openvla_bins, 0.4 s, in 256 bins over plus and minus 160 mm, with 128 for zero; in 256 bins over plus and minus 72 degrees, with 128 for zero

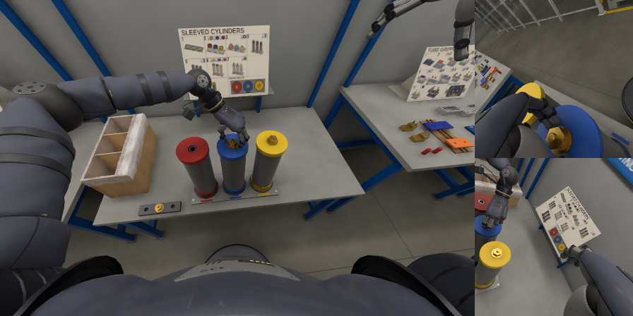R 359 -230 333, 0 58 82, -70 -58 41, 96, tips 15 -32 111, 21 124 112, 4 125 112, -12 126 109, -30 121 88. L -18 -59 578, -1 57 82, -94 -29 19, 42, tips 15 -18 124, 24 -75 125, 7 -75 125, -10 -40 62, -22 -39 57. Base. Head 0 55. Camera 1508, 0 -57 -82

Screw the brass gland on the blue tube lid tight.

128 128 128 128 128 128 255 128 128 128 128 128 128 128 128 128 128 128 128 128 128 128 128 128 128 128 95 80 112 128 128 128 128 128 128 128 128 128 128 128 130 128 128 129 128 128 128 128 128
